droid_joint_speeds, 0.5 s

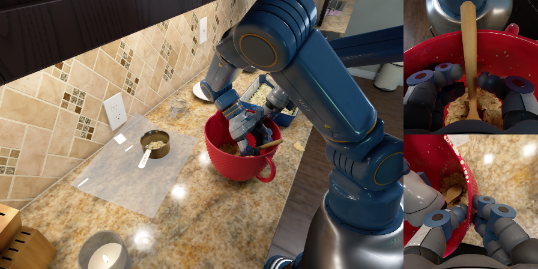R joints -69 65 0 71 25 50 65, 166 430 1058, -31 41 -86, 92 -9 -38, 1, tips 0 -13 117, 15 11 120, -15 11 120. L joints -43 -25 -111 118 -18 86 -64, 59 397 1028, -15 -76 -64, -99 16 3, 17, tips 0 20 108, 15 -19 110, -15 -19 109. Torso joints 213. Camera -435 306 1491, 65 37 -66, 50 -86 1

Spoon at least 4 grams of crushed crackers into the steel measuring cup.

[0.00, 0.00, 0.00, 0.00, 0.00, 0.00, 0.00, 1.00, 0.000, 0.000, 0.000, 0.000, 0.000, 0.000, 0.000, 0.000, 0.000, -0.10, -0.01, -0.02, 0.00, -0.10, 0.01, 0.06, 0.85, 0.000, 0.000, 0.000, 0.000, 0.000, 0.000, 0.000, 0.000, 0.000, 0.000]
